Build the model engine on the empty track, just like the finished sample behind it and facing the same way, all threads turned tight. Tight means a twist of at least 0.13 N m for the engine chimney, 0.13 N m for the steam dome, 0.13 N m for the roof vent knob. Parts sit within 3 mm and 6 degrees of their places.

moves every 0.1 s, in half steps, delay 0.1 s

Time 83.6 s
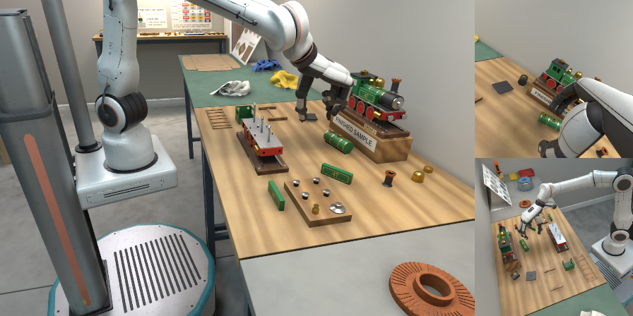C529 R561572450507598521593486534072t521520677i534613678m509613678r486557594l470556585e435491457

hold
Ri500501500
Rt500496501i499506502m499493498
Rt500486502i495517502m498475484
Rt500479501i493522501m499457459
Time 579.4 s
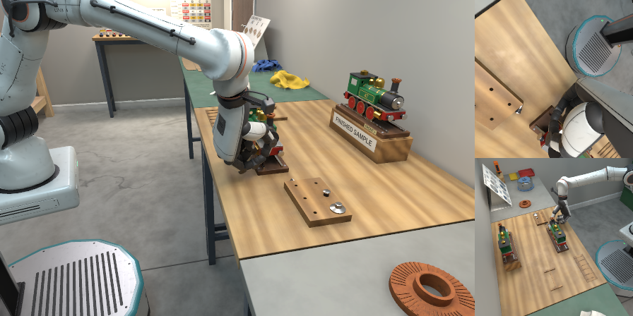C529 R522589413566558548438578490000t524557654i527574657m509562603r486558592l470556583e401506421

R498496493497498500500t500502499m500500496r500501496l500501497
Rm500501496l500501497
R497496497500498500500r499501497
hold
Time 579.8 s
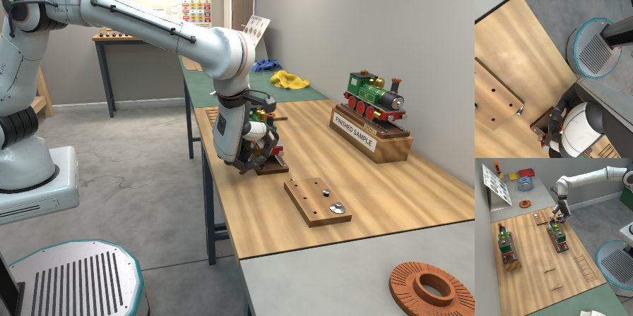C529 R521589412565559548438578489000t524556655i527574657m509563597r486558587l470557579e401506420

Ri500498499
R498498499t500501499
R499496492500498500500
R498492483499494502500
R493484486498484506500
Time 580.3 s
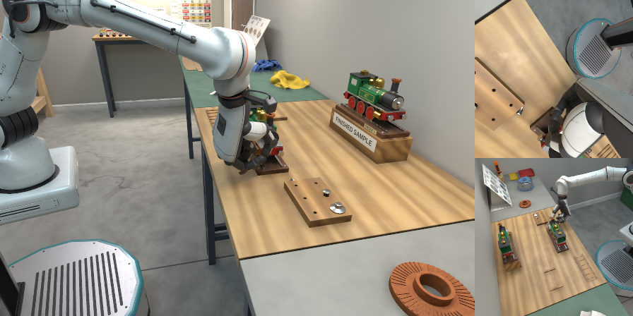C529 R521589411564559549438577488000t524556654i527574657m509563597r486558586l470557578e402507419

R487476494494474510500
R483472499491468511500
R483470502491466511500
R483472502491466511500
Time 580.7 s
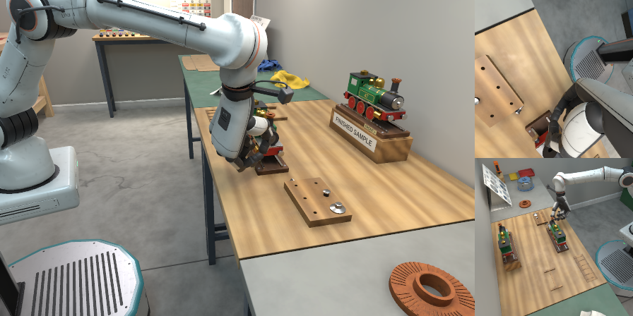C529 R518585410552565556436573474000t524556654i527574657m509563597r486558586l470557578e406510418

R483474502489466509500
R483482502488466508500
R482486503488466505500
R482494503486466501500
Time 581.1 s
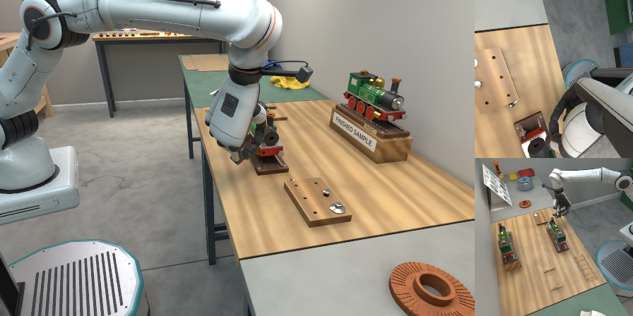C529 R513580410529574561442564450000t524556654i527574657m509563597r486558586l470557578e411515419

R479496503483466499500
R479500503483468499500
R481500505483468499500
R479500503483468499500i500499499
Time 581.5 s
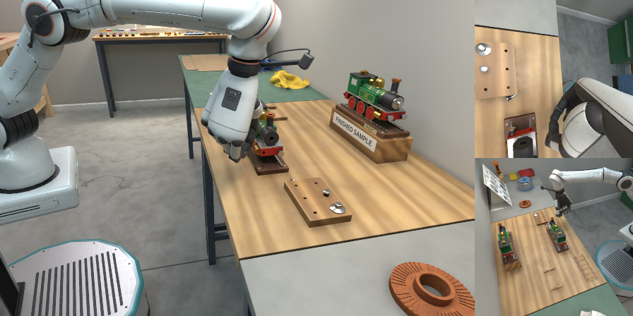C529 R509580410516580558455558432000t524556654i527574657m509563597r486558586l470557578e409512422

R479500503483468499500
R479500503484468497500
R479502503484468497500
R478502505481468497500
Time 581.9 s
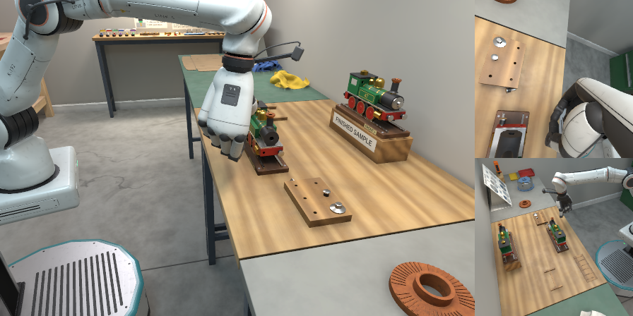C529 R505581410504586550475550417000t524556654i527574657m509563597r486558586l470557578e404507426

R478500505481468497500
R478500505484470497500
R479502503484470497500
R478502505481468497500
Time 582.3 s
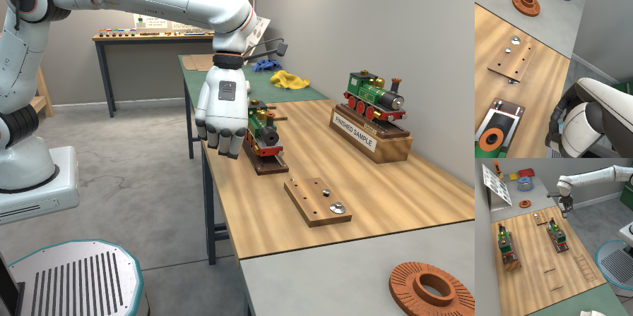C529 R499583410493593537500537407000t524556654i527574657m509563597r486558586l470557578e395500431

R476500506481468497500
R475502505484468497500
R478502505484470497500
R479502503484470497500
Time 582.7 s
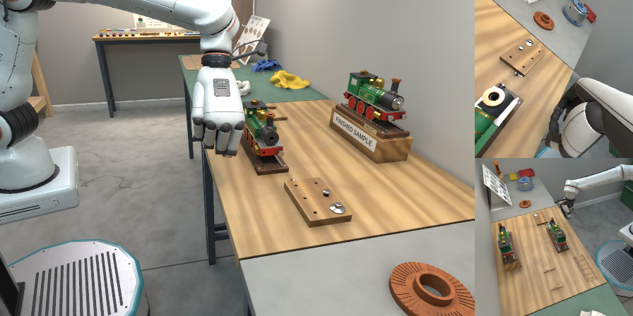C529 R494584410487597523524525406000t524556654i527574657m509563597r486558586l470557578e387496434

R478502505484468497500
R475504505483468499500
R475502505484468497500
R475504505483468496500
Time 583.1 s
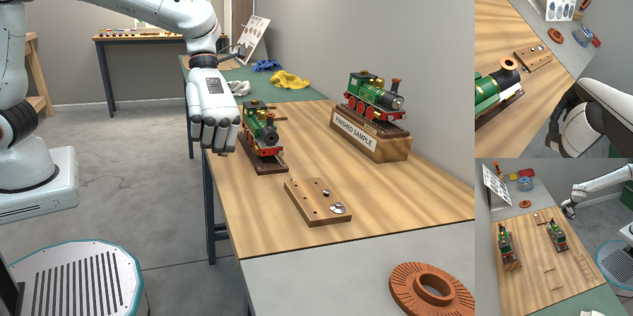C529 R490585411485598509544515411000t524556654i527574657m509563597r486558586l470557578e380493435

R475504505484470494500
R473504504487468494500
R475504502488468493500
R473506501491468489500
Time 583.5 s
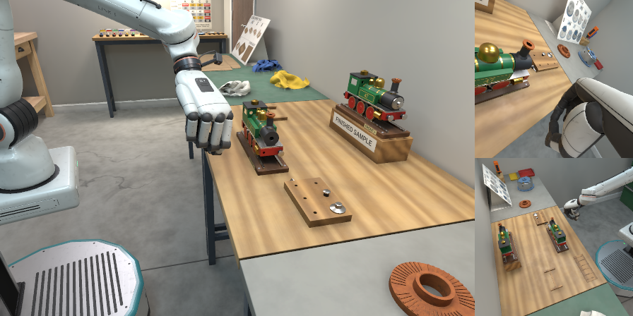C529 R485586411488599493565503424000t524556654i527574657m509563597r486558586l470557578e369490437

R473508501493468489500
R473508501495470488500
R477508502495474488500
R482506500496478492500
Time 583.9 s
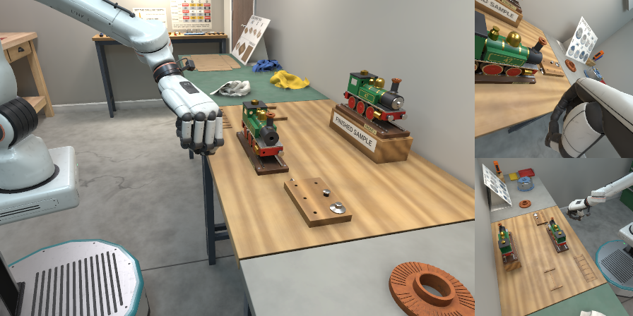C529 R480588411500599484583491444000t524556654i527574657m509563597r486558586l470557578e353487436

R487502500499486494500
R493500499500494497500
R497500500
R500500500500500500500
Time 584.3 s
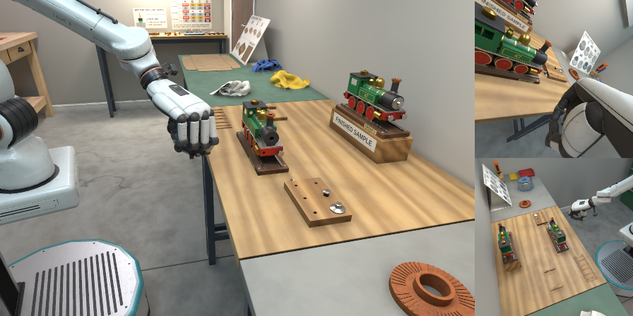C529 R478589411505598483587487453000t524556654i527574657m509563597r486558586l470557578e349487437

hold
hold
Rt514507501i498516509m499498506r500500501
Rt545526497i494558516m497509548r500497522l501498505
Rt559546483i504603499m495568580r496526571l498504540
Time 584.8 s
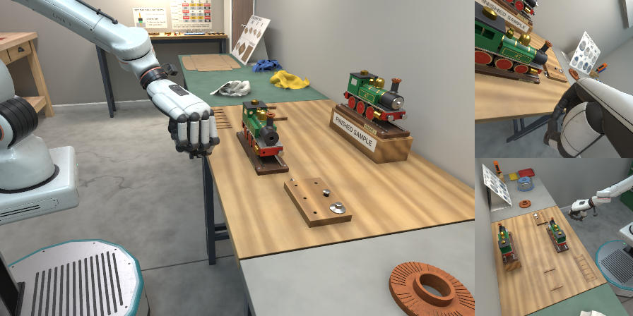C529 R478589411505598483587487453000t534560656i525585664m509560603r486558588l470557579e349487437

Rt547560465i508597478m495635551r490599577l485549568
Rt514562456i513562467m498632499r490641527l476612538
Rt495544465i510524479m503574473r495607482l476602502
Rt486524481i506504496m503521485l488555479
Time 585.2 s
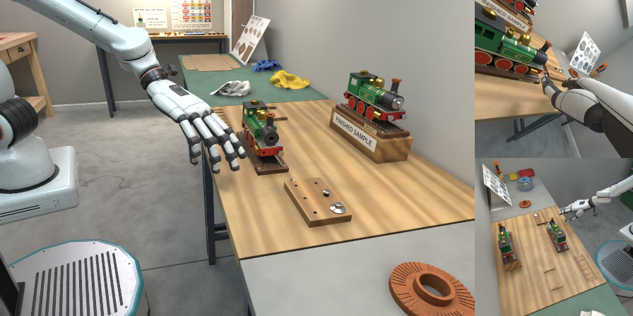C529 R478589411505598483587487453044t592633615i533697645m504699662r476677661l450639645e349487437

Rt492504500i498489512m502498501r500512489l498514489
Rt496480514i488445536m499448523r501473517l500495504
Rt487458520i488402537m500380504r505400519l507444520
Rt470442510i492399519m503372453r509366470l519397494
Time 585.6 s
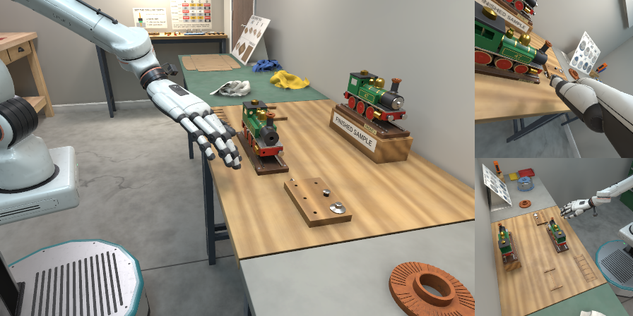C529 R478589411505598483587487453012t578633618i528663671m505670674r477678660l445661633e349487437

Rt458441495i499428499m504421429r508403432l520407455
Rt469460493i502466494r504466438l505453443
Rt482479495i501488497l506490468
Rt493496496i500495499m500500496r500500491l505499492
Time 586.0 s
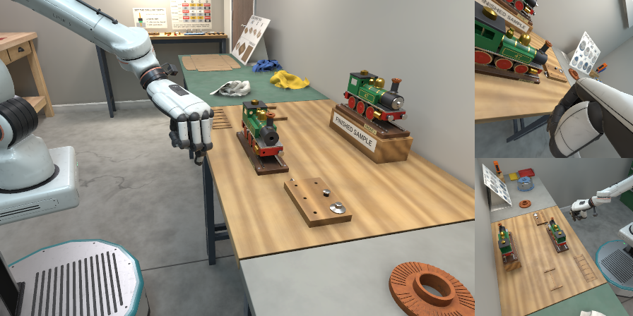C529 R478589411505598483587487453000t535567618i524572678m509562608r485557599l465555593e349487437

R500496500t496497497i500497499l503500494
R500480500
R500460500
R500442500
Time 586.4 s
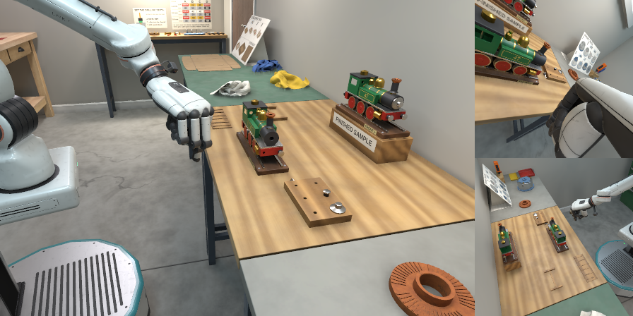C529 R478585411505598483587487453000t530562614i525566676m509562606r485557594l469555585e347487437

R498434499501500498500
R498446499
R500460500
R502478501
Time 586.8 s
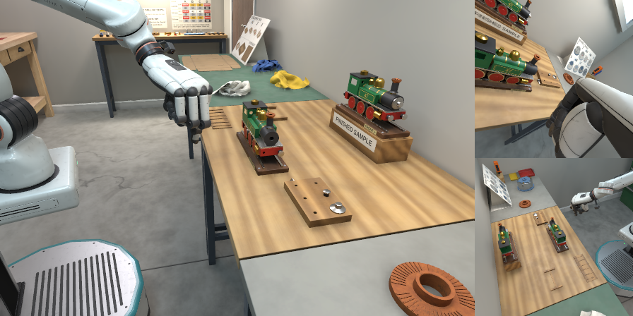C529 R478574411506598484587487453000t530562614i525566676m509562606r485557594l469555585e343488437

hold
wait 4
R498500499
R500500497
hold
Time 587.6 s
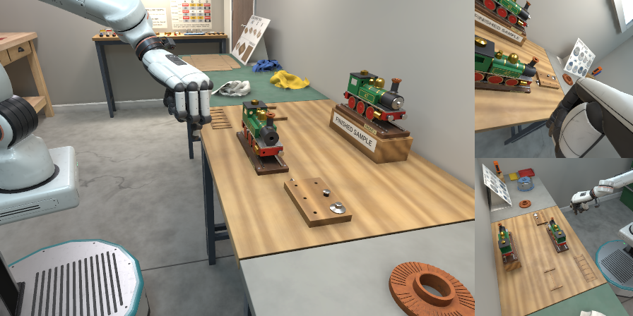C529 R478572411506598484587487453000t530562614i525566676m509562606r485557594l469555585e343488437

hold
hold
B502499500
B509494500
B519487500
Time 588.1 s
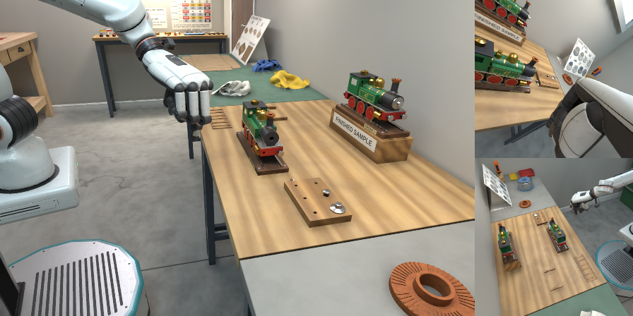C529 R478572411506598484587487453000t530562614i525566676m509562606r485557594l469555585e343488437

B529481500
B536476500
B543471500
B549467499
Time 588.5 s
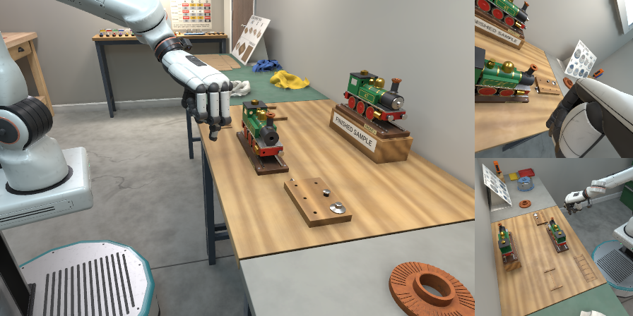C529 R492572409506598484587487453000t530562614i525566676m509562606r485557594l469555585e357488435

B551465499
B553464500
B554464500
B553465500
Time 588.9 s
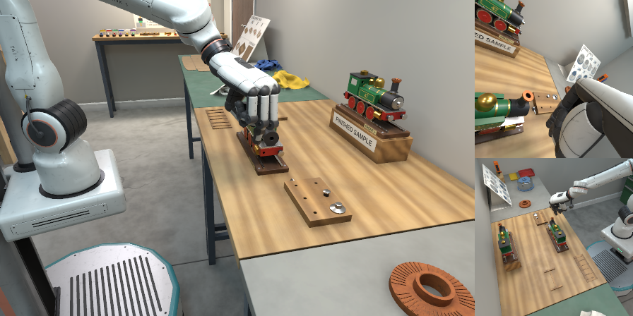C529 R518572404506598484587487452000t530562614i525566676m509562606r485557594l469555585e383488431

B548468500
B541472500
B535477499
B527482499
